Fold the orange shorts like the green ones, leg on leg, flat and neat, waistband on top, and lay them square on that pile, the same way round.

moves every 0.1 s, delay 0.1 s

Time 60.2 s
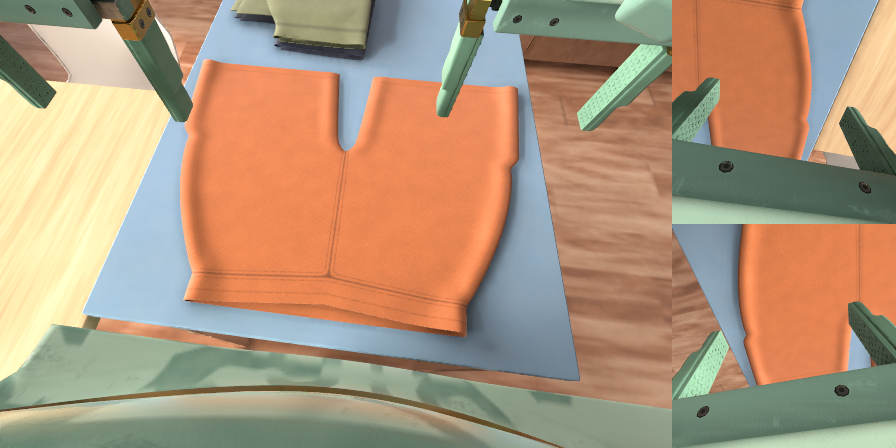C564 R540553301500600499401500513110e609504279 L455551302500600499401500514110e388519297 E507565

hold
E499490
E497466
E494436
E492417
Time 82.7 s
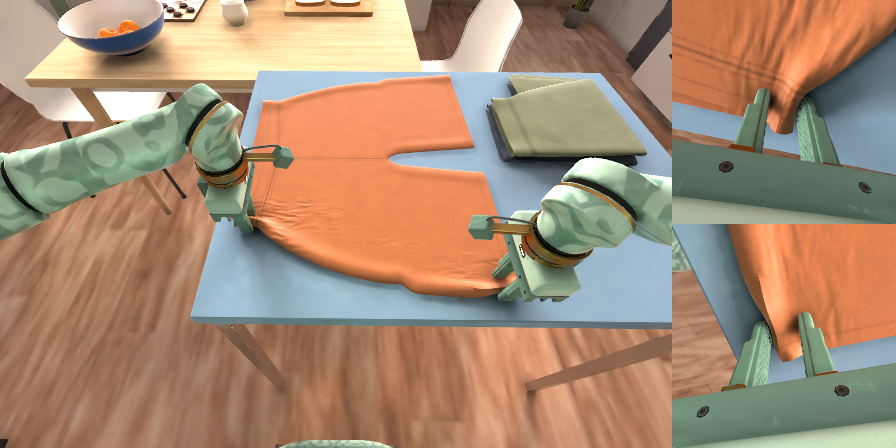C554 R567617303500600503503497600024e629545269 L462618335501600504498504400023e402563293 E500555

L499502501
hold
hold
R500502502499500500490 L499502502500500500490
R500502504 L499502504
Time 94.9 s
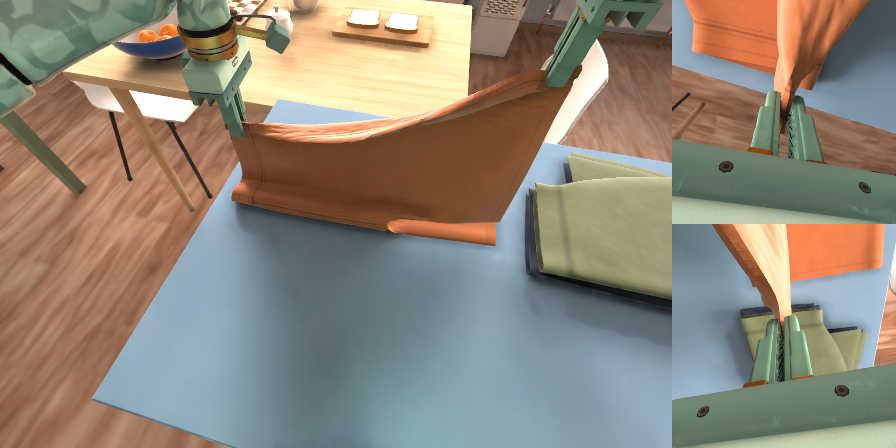C555 R566554339501600500518500598003e612513285 L463586357500600500482500402009e414538304 E500555

R495497483500503501500 L498496494500503500500
R495498483500503501500 L498497493500503500500
R495498483499503500500 L498497493500503500500
R495498483499503500500 L498497494500503500500
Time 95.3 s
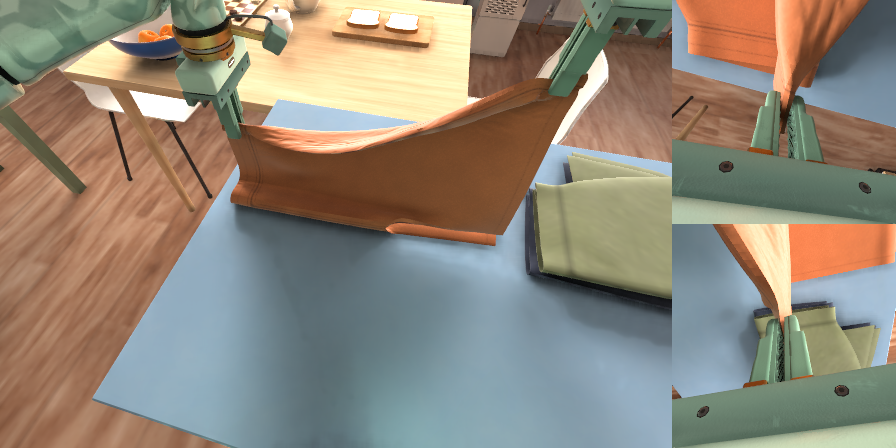C555 R564553332500600501522499597003e615513283 L462585354500600500478500403009e411538303 E500555

R496498485500503500500 L498497495500502500500
R497499487 L499497495500502500500
R497499489500501500500 L500497496500502500500
R498499493
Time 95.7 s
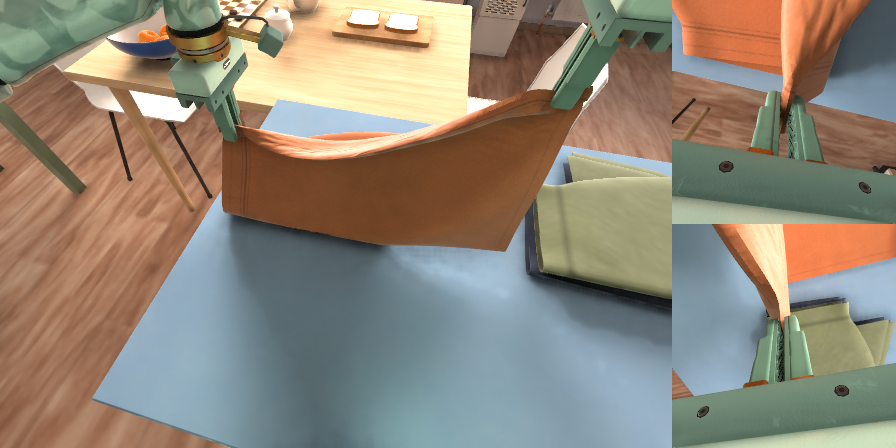C555 R562552326501600501526499597003e616514281 L462584352500600500474500403009e409537303 E500555

hold
R500500499
hold
hold
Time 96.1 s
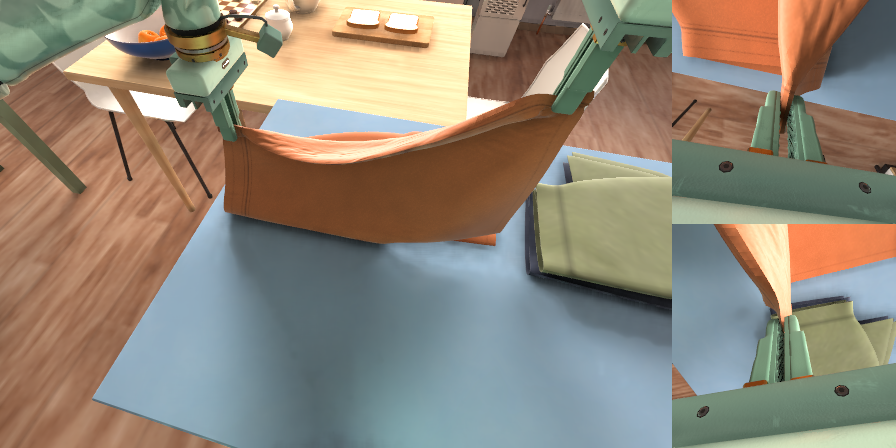C555 R562552325500600500526500597003e616514281 L462583352500600500474500404009e410537302 E500555

hold
hold
hold
R500498499
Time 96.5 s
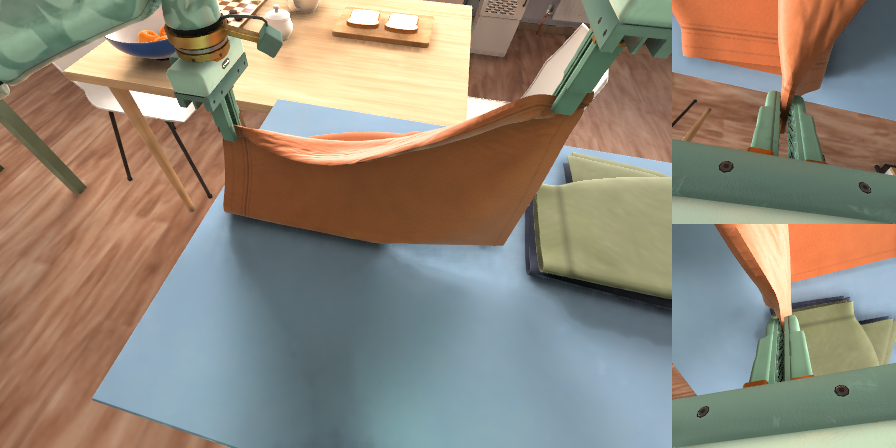C555 R562552325500600500526500597003e616514281 L462583352500600500474500404009e410537302 E500555

hold
hold
hold
hold
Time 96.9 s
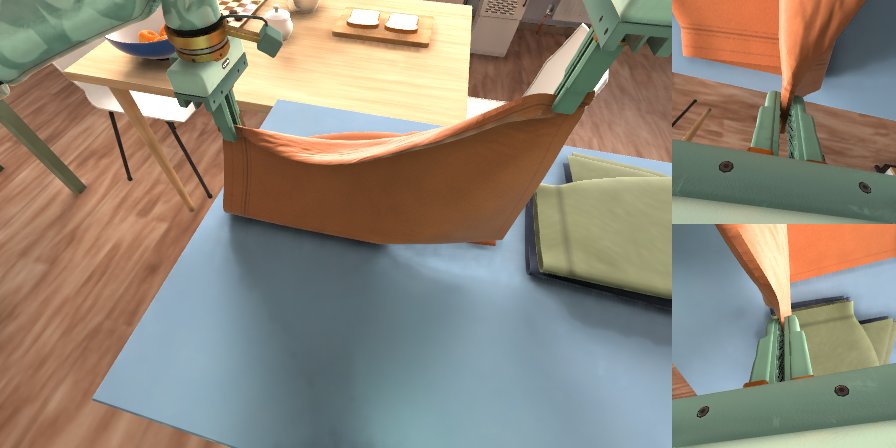C555 R562552325500600500526500597003e616514281 L462583352500600500474500404009e410537303 E500555

hold
hold
hold
hold
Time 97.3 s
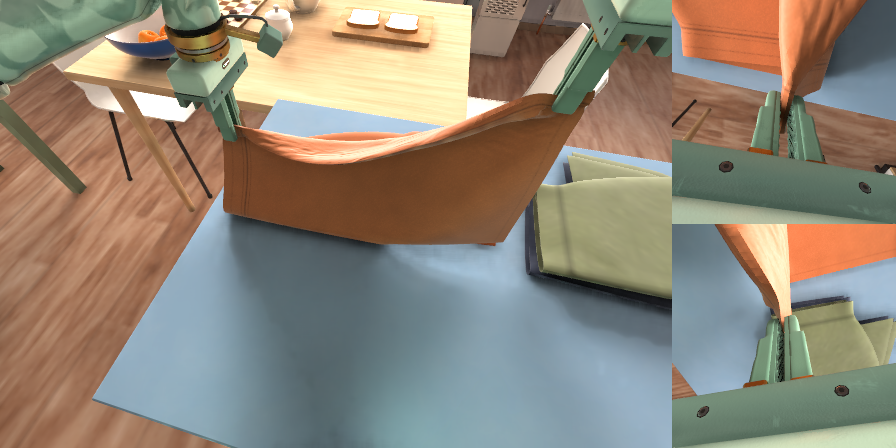C555 R562552325500600500526500597003e616514281 L462583352500600500474500404009e410537303 E500555

hold
hold
hold
hold
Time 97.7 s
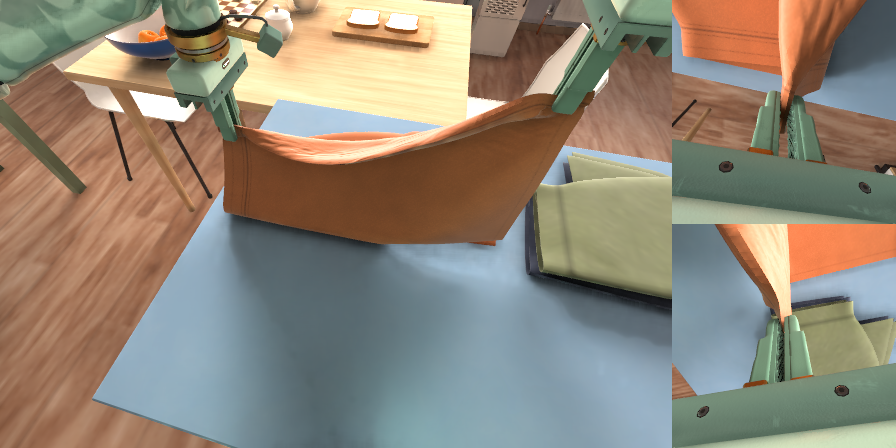C555 R562552325500600500526500597003e616514281 L462583352500600500474500404009e410537302 E500555

hold
hold
hold
R501504502 L500501501
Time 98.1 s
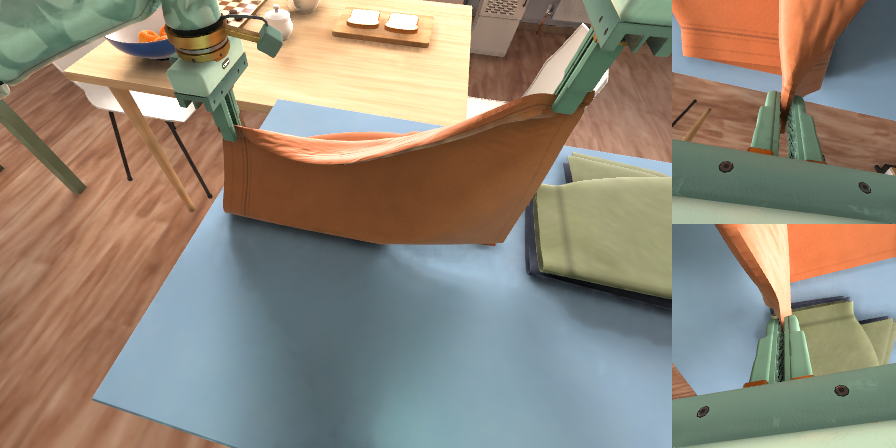C555 R562552325500600500526500597003e616514281 L462583352500600500474500404009e410537303 E500555

R502508506 L500503503
R503511509501500500500 L500505505501500500500
R504512510 L501505505
R504513510502500499500 L501505505502500500500
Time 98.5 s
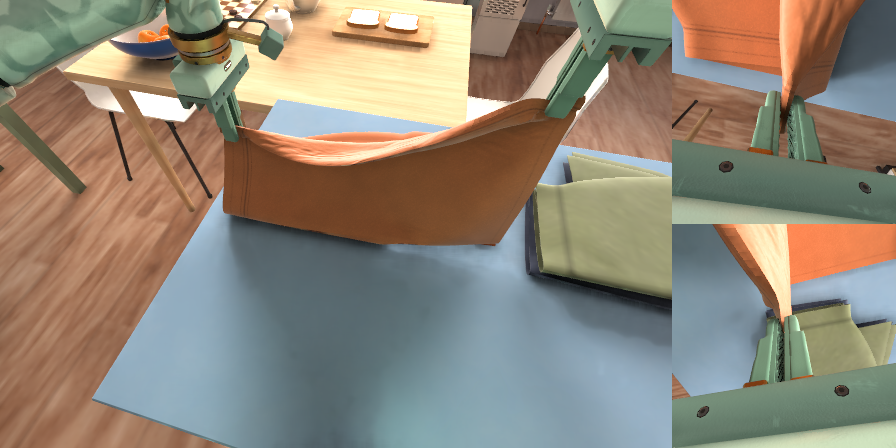C555 R563556328500600501526499597003e616516282 L462585354500600501474501404009e411538303 E500555

R504514512 L501505506
R504515514 L501506507
R505515515502499500500 L501507507501500500500
R505515517 L502507508502500499500
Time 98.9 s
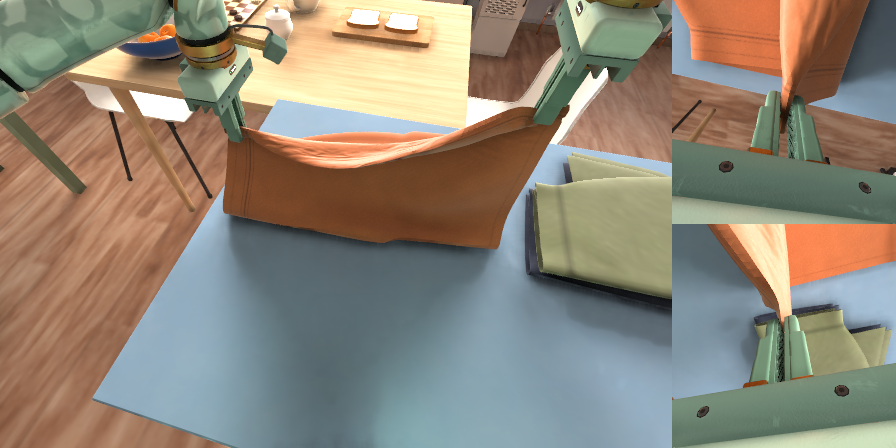C555 R564562333501600502526498596003e616518283 L462588357500600502474502404009e412539303 E500555

R506515517502499499500 L502506508502500499500
R505516519502499499500 L502506508502500500500
R506516519 L502507509502500500500
R506516520502500499500 L503508509502500500500
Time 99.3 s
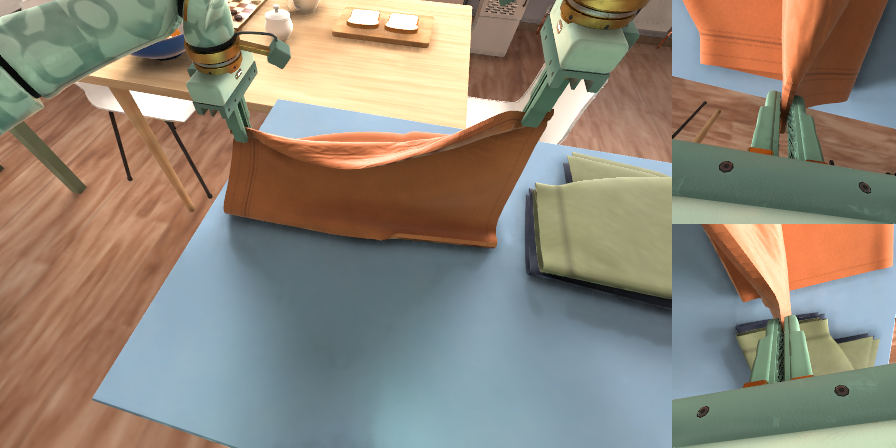C555 R567570342502600505525495597003e614522286 L463591361501600505474505404009e415541304 E500555

R506517520503499499500 L503508509502500499500
R506517520 L502508509502500499500
R506517520502499500500 L501507509502500500500
R505517519502500499500 L502507509502501500500
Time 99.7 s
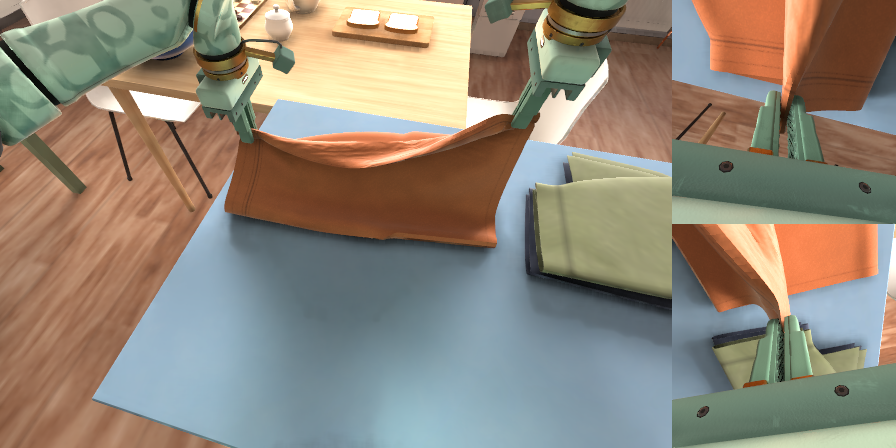C555 R569576350502600507524493597003e612525288 L464595364502600507474508404009e417543305 E500555

R505518519503500499500 L503508509502501500500
R506518518503499499500 L502508509502500499500
R506518518 L502508508502500499500
R506517517502499500500 L502507508502500499500
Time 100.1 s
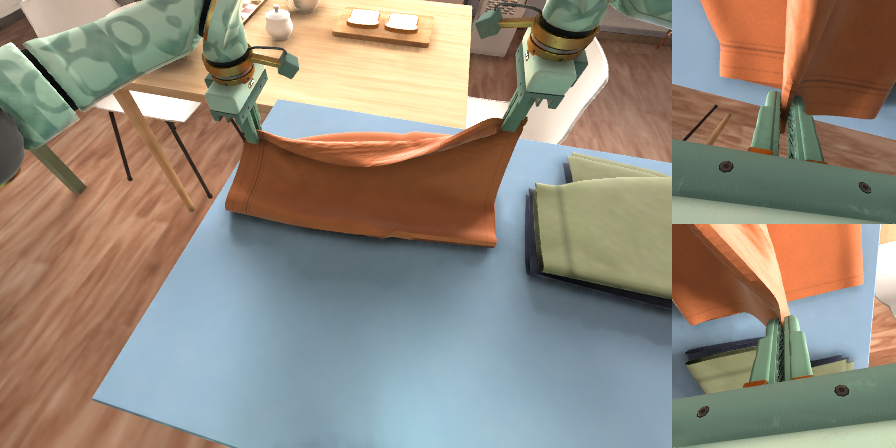C555 R572586359503600509523490597003e608530292 L465599369503599510473510404009e420545306 E500555

R505517517 L502507508502500500500
R505516516503500499500 L502507508502500500500
R504516515 L501507507502500500500
R504515514502499499500 L501507506
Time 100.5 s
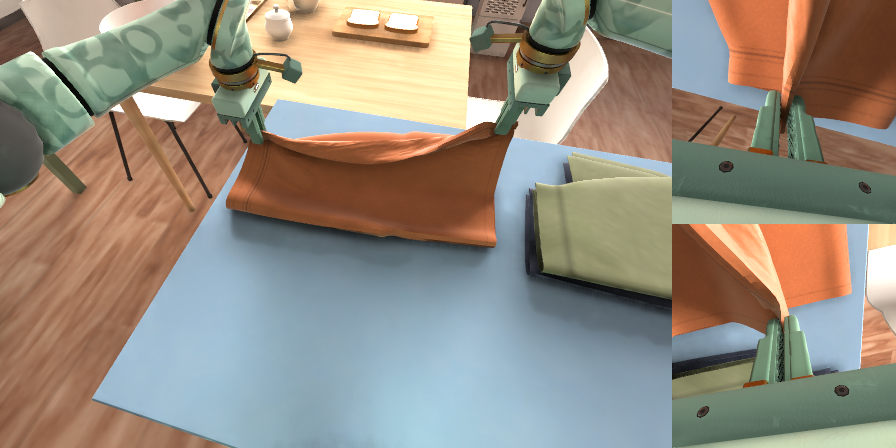C555 R574593366503599512523488597003e605534295 L466602372503599512473513405009e423547306 E500555

R504514513502499499500 L501506506502500500500
R503513512 L502505506
R503511511502500500500 L502505505
R503510509 L501505505501500499500
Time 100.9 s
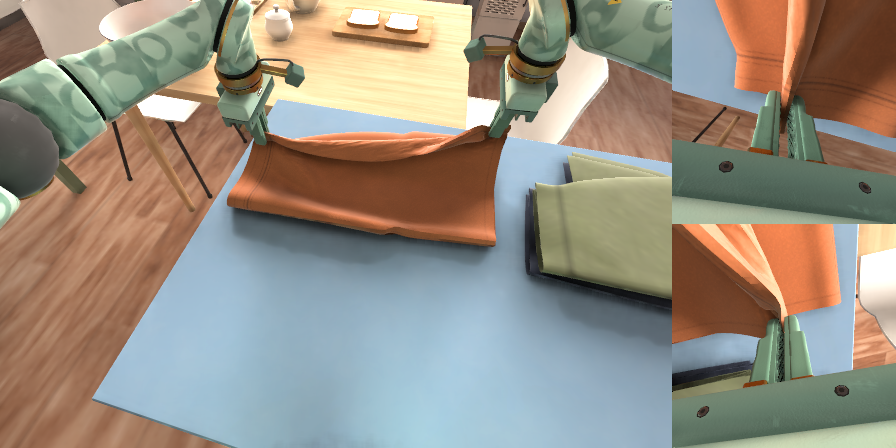C555 R575599371504599513522486597003e601538297 L467605375503599514473514405009e426548307 E500555

R503508508 L501504504
R502505504501499499500
hold
hold
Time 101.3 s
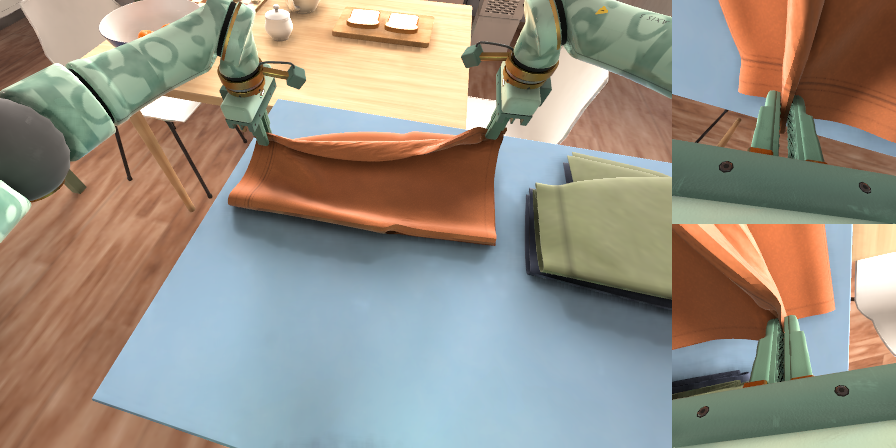C555 R576602373504599514521485597003e600539298 L467606376504599514473515405009e427549307 E500555

R500499500
hold
hold
R500499499
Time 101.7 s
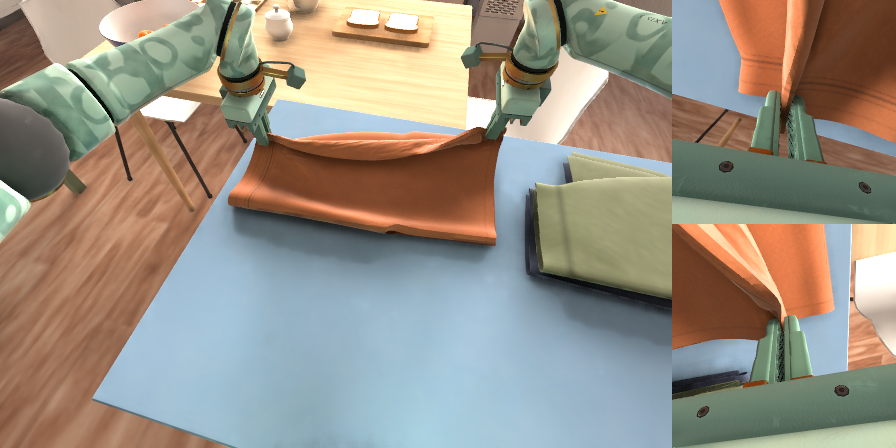C555 R576602373504599515521485597003e599539298 L467606376504599515473515405009e427549307 E500555

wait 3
R501501502 L500501501
R501504504499500500500 L500503502499500501500
R501507505 L500505503498500501500
R502508506498500500500 L500505504498500501500
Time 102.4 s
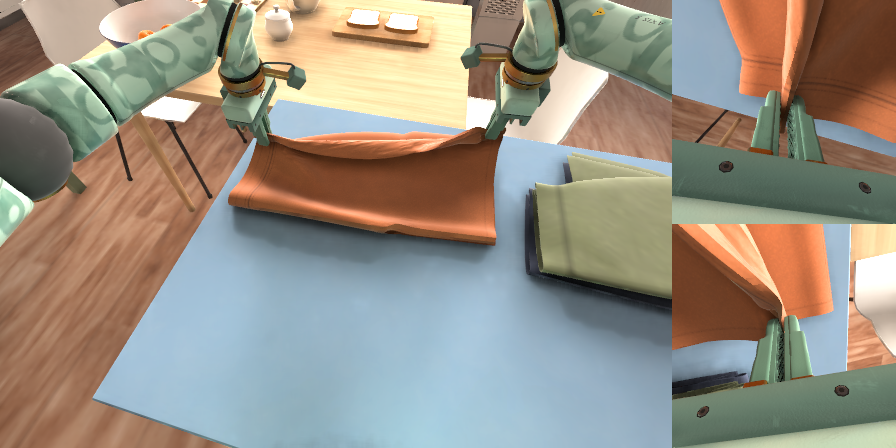C555 R576603374504599513521486597003e597540299 L467607377503599513473514405009e430549307 E500555

R502509507498500500500 L501505504498499501500
R502510507498499500500 L501506504498500501500
R502510507498499500500 L501507504498500501500
R502510507498499500500 L501507503497500501500
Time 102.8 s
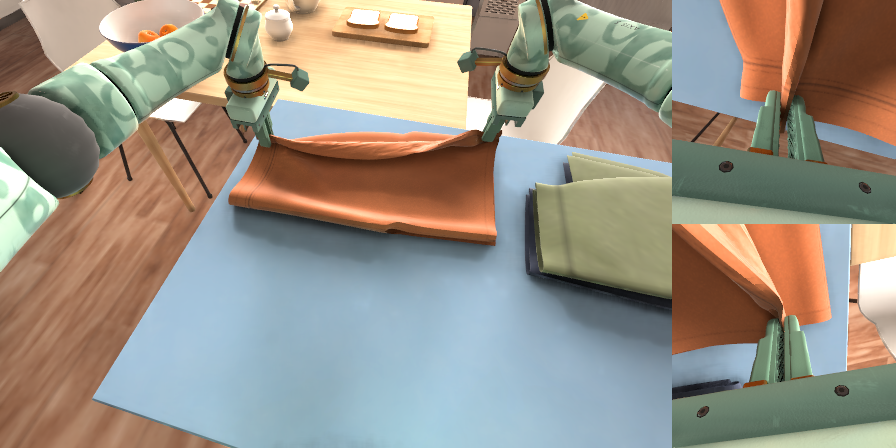C555 R577608377503599510521490597003e590543302 L468610379502599510473510404009e437549308 E500555

R501510506498500500500 L501507503
R501509505498500500500 L501507503498500501500
R501507505 L500506502498500501500
R501505504499499499500 L500504500e537496498
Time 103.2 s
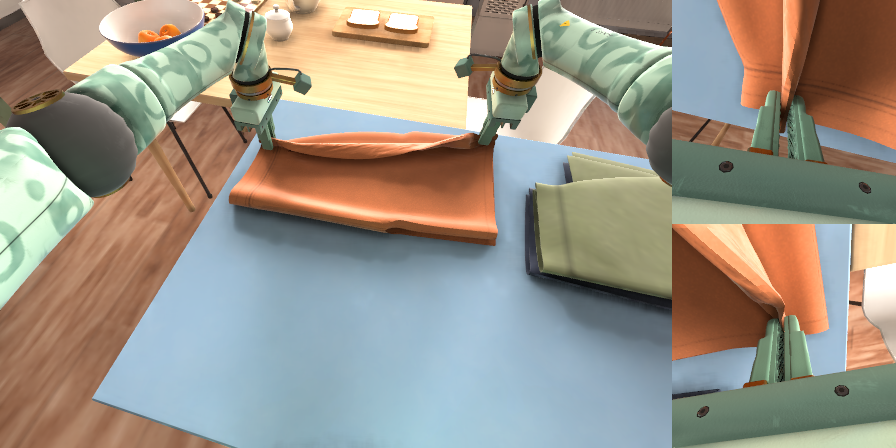C555 R577612380502600506521494598003e580546305 L468613380501600506473507404009e449548307 E500555

R501503501 Le526496498
Re494502501
Re503501501 L500499499500499500500
hold
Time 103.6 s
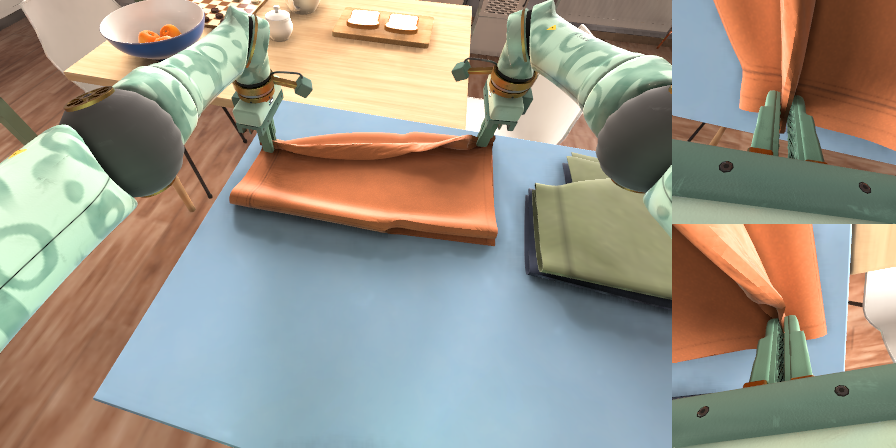C555 R577614380502600505520494598003e574547306 L468615380501600506473506404009e456548307 E500555

hold
hold
hold
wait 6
R501499503502500500529 L500499504502501499526e482505503
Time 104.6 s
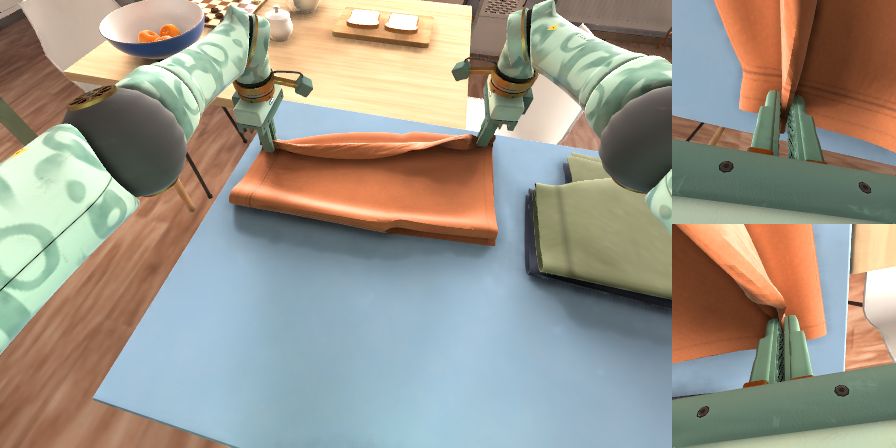C555 R577614380502600505520494598003e575547306 L468614380501600505474506404009e456547307 E500555

R502499505504500500500 L501498507505501499500e467508504
R502499507506500499500 L501498508507500498500
R502498508507500499500 L503497508508500498500
R502498507507500499500 L503497507508500497500
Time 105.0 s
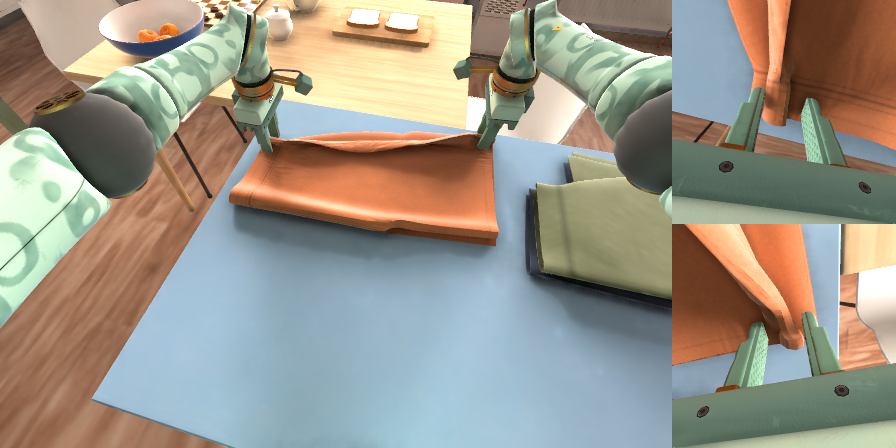C555 R578614383503599512520488597032e580547305 L469614383503599513474513404035e444550307 E500555

R501498506506500499500 L502498507506500498500
R500499504 L501499504504500499500
R500499501
L500499499
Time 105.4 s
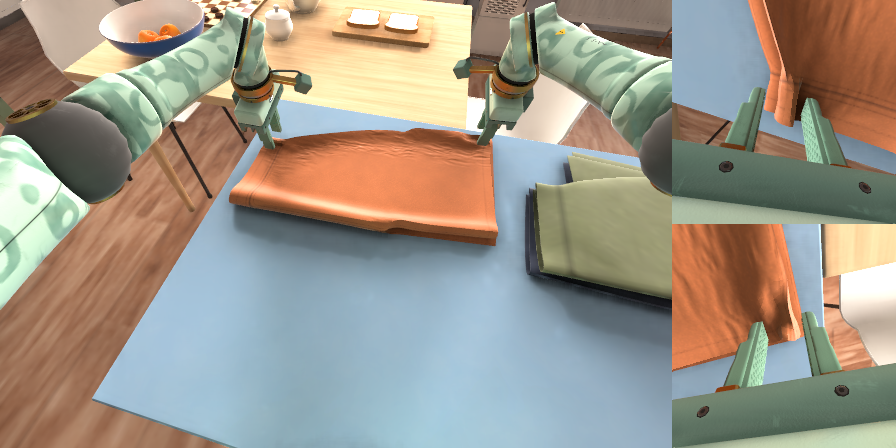C555 R578613385504598518520481596032e583547304 L470613385505598520474521406035e440551307 E500555

hold
hold
hold
R501498503503499499500 L501498503502500499500
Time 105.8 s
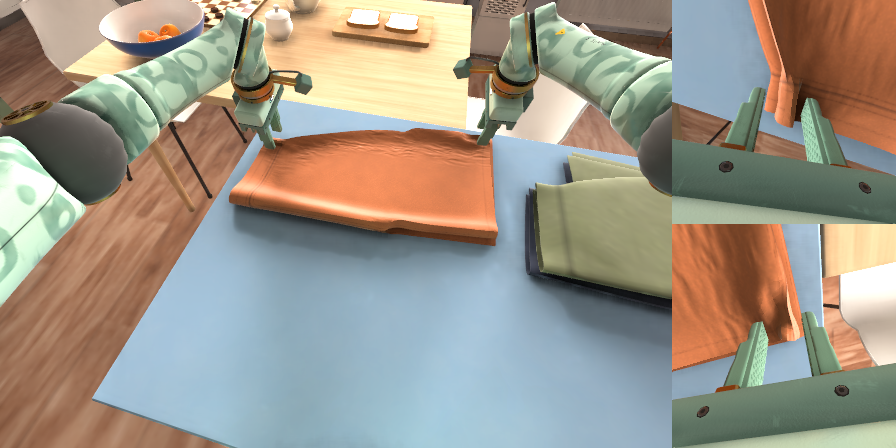C555 R579613385504598518520482596032e583547304 L470613385505598520474521406035e440551307 E500555

R502496507506499498500 L502497507505500498500
R503496509508500498500 L502496509507500498500
R502495509508500498500 L502496509507500498500
R502495508507500498500 L503496509507500498500
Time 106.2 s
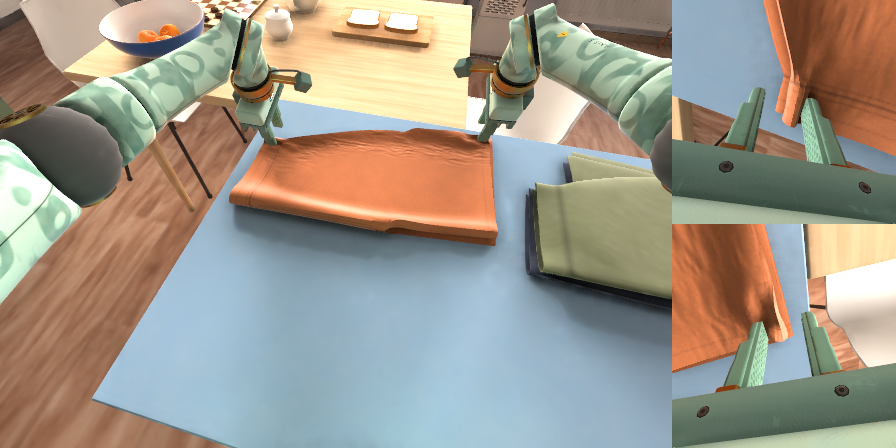C555 R580612389507596527519472594032e587547303 L471612389508596528474529408035e438552307 E500555

R502495508507499498500 L503495508507500498500
R502493506506499498500 L502493507506500498500
R502491505504500499500 L501491505505500498500
R501489504504500499500 L501489504504500499500
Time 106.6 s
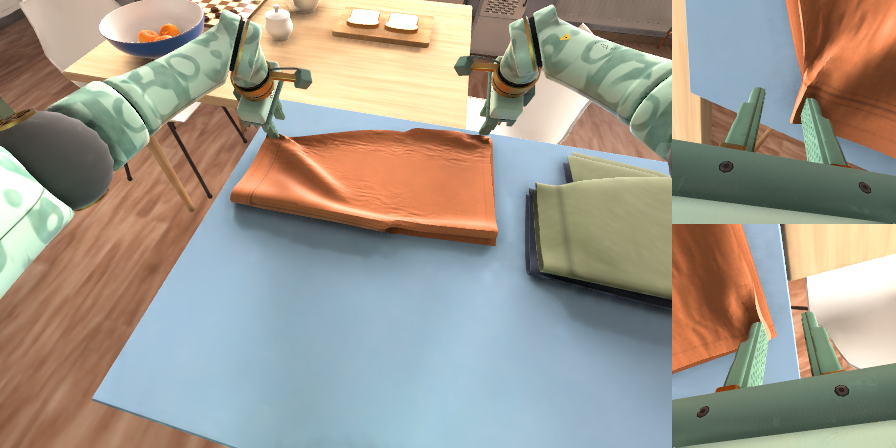C555 R581609392510593535518464592032e589546302 L471609392510593536476537411035e435553307 E500555

R500489504503500499500 L501488504503500499500
R500486499 L500485500
R499483495499500500500 L499482495499500500500
R499480492498500501500 L498480492498500501500
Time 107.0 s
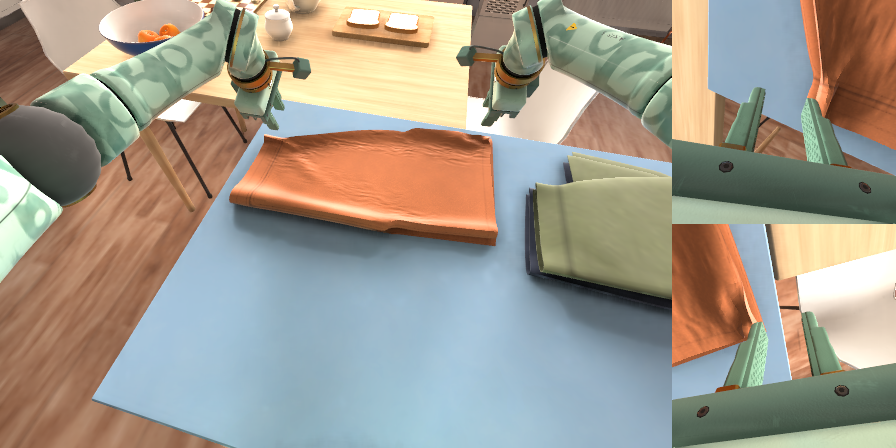C555 R581605392511592537517461591032e590544302 L472605392511592538476540411035e433552307 E500555

R498481492497500501500 L498480492498500501500
R498485491496500501500 L498484491497500501500
R497489490496500501500 L498489490495500501500
R498491489496500501500 L497491490495500501500
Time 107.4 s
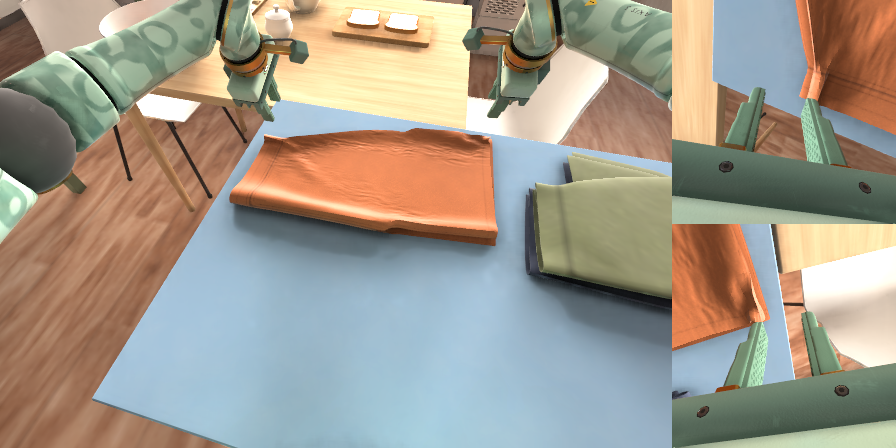C555 R580598389509594533517466592032e593540301 L471598389510593535475536410035e429547307 E500555

R498492490496500501500 L498491490495500501500
R498494493497500501500 L498494493
hold
hold
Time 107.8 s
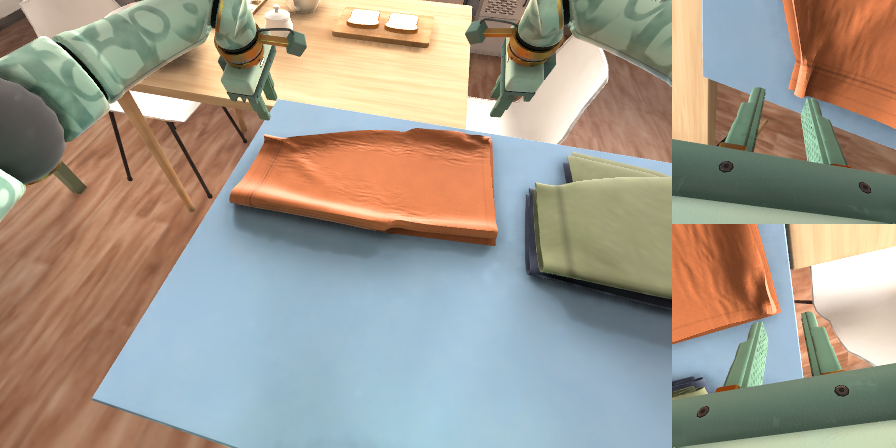C555 R579595386508595529518470594032e595537300 L470595386508595529475531408035e428544307 E500555

hold
B500500496
B500501485
B500502469
B500504453
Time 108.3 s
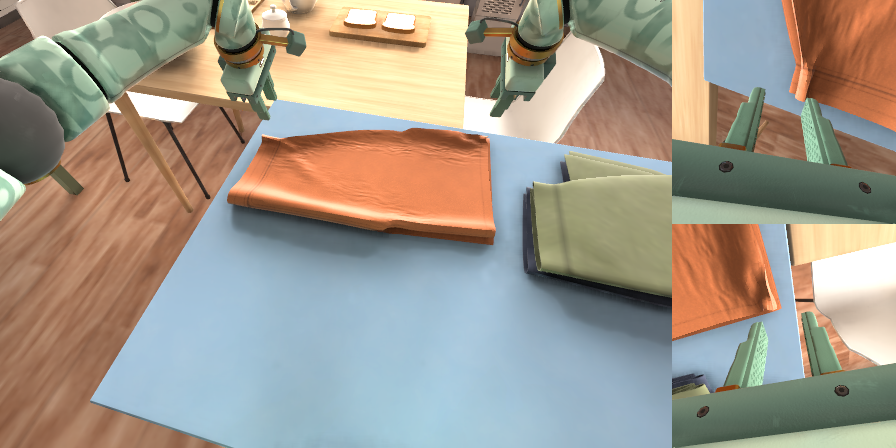C555 R579595386508595529518470594032e596537299 L470595386509595529475531408035e430544309 E500555

B500505440
B501505432
B501505428
B500505428
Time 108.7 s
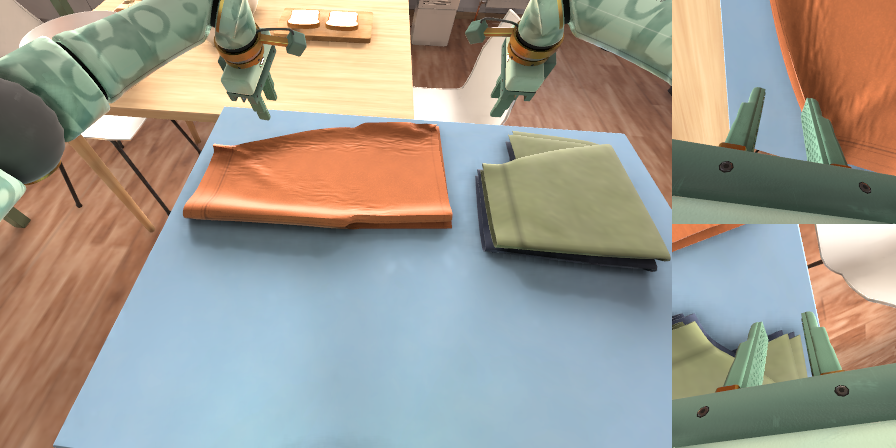C554 R579595386508595529518470594032e597537298 L470595386509595529475531408035e431544310 E500555

B500505433
B500505442
B500504455
B500502470
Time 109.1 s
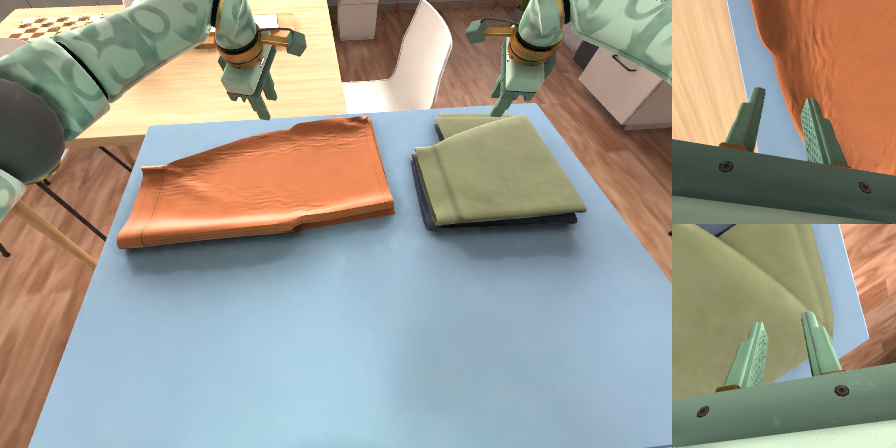C555 R579595386508595529518470594032e596537299 L470595386508595529475530408035e430544308 E500555

hold
hold
hold
hold
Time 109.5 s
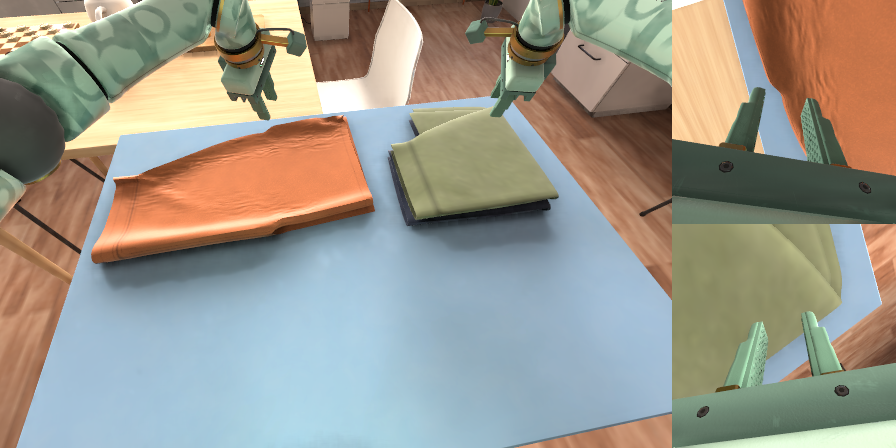C555 R579595386508595529518470594032e595537300 L470595386508595529475531408035e429544307 E500555

hold
R494500494500502501538 L500499499500497499535
R486500489500504502500 L498500498500493498500
R481500486501505503500 L497500497500490497500
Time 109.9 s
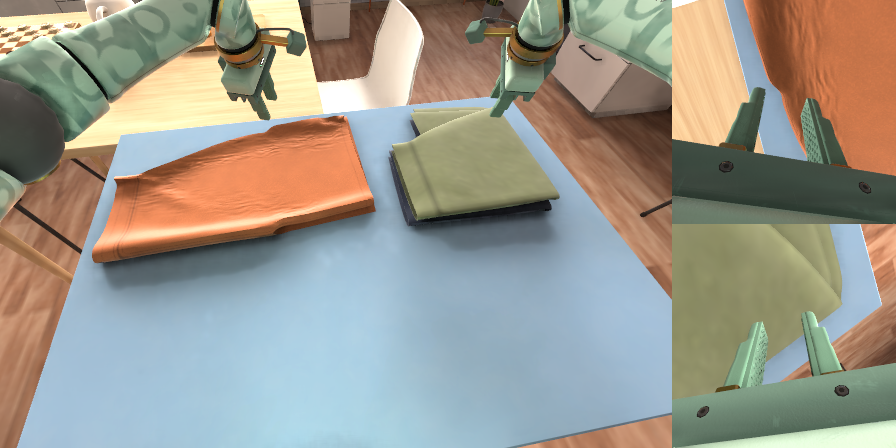C555 R577595384508595529520470593047e596537300 L470595386509595530478531407055e428545307 E500555

R479499484501506503500 L498500497500490497500
R478500483500507503500 L498501497500489497500
R476500483500507504500 L498501497500488497500
R475501482500508504500 L497501497500487496500
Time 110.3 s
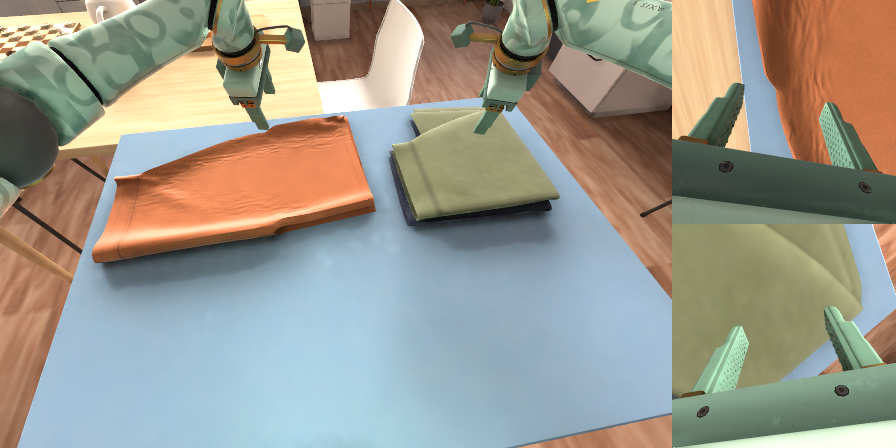C555 R568595378506595529529470591070e599537298 L469596385508595531494531405070e426546307 E500555

R474500481501508504500 L497501497500486496500
R471500480501508505500 L498501497500485496500
R470500479500509505500 L498501497500485496500
R469501480500509505500 L498501497500485495500
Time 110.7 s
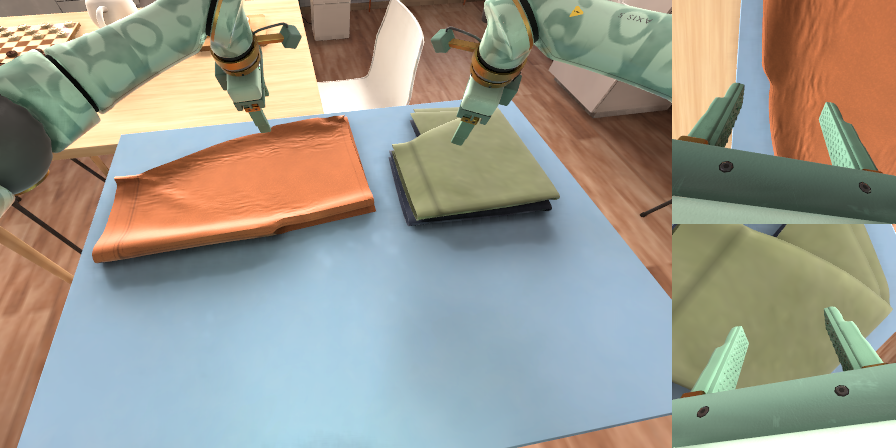C555 R559595372505595530540471587070e600538298 L468596384507594532513531406070e424547306 E500555

R467501480500510505500 L497502497500484495500
R466501479501510505500 L497502497500483495500
R466500479501510505500 L497501497500483495500
R466500480501510505500 L497501498500483495500e496500499
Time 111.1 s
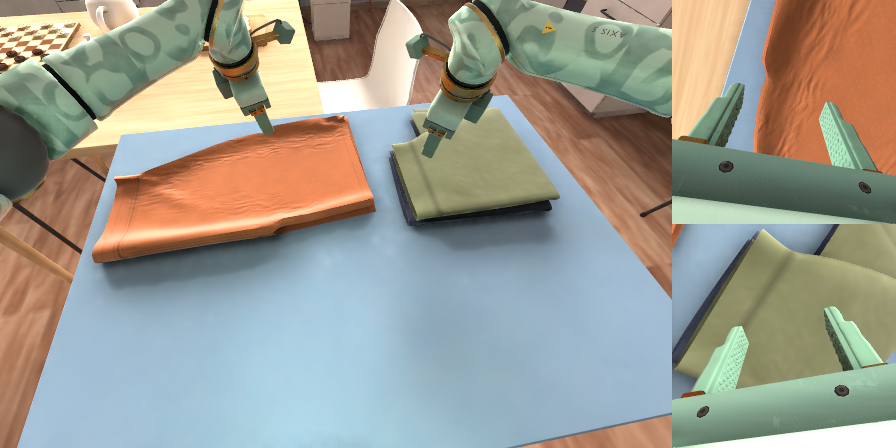C555 R545595363502595530554473580070e598539299 L467597383506594533536529411070e422549306 E500555

R465500480500510505500 L498502498500483495500
R464501480500510505500 L498502498500482495500
R464501481501511505500 L498502497500482495500
R464501482501511505500 L498502498500482495500e497498499
